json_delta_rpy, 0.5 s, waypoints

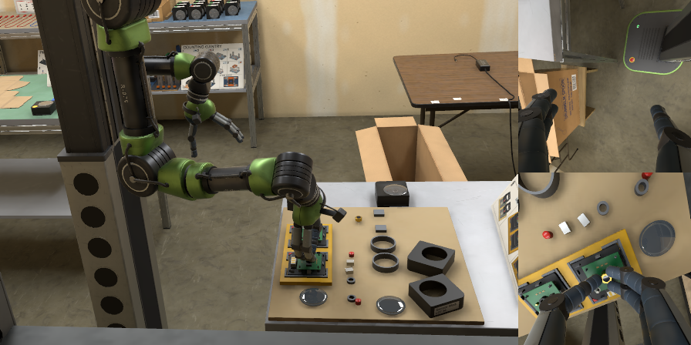R 424 -263 989, 0 0 -100, -34 -94 0, 5, tips 0 -12 144, 12 10 145, -12 10 146. L 137 220 1031, 34 0 -94, -94 0 -34, 126, tips 0 75 145, 12 -74 147, -12 -74 147. Base. Camera 489 -1396 1762, -13 88 -45, 99 11 -6

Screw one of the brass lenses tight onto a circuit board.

{"right": {"position": {"x": 1.4, "y": -1.6, "z": 0.7}, "rotation": {"roll": 0.3, "pitch": -0.3, "yaw": -66.1}, "grip": 0.00, "thumb": {"thumb_x": 0.0, "thumb_y": 4.9, "thumb_z": -1.5}, "index": {"index_x": 0.0, "index_y": -3.8, "index_z": -0.9}, "middle": {"middle_x": 0.0, "middle_y": -5.3, "middle_z": -1.2}}, "left": {"position": {"x": -0.5, "y": 0.1, "z": 0.1}, "rotation": {"roll": 0.0, "pitch": -0.1, "yaw": 0.0}}, "base": {"forward": 0.1, "left": 0.0, "turn_left": 0.0}}
